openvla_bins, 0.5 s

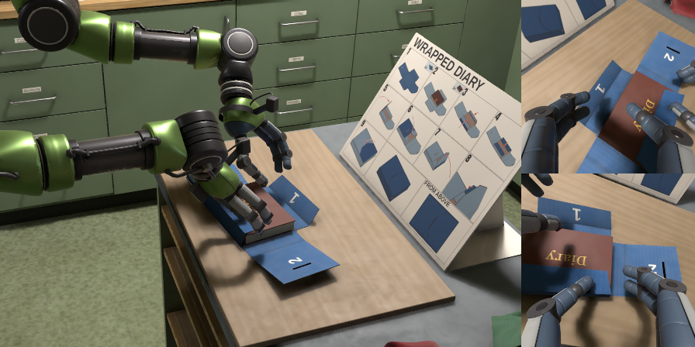R -17 77 1279, 52 63 58, 59 22 -77, 41, tips 0 -29 145, 12 29 147, -12 29 146. L 21 -5 1382, 47 87 15, -55 42 -72, 50, tips 0 34 145, 12 -33 146, -12 -33 147. Base. Camera 799, 3 -85 -52

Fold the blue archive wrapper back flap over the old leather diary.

128 128 128 128 128 128 88 128 127 129 128 128 128 128 128 128 163 141 143 117 75 105 101 128 128 128 128 128 128 128 128 128 128 128 128
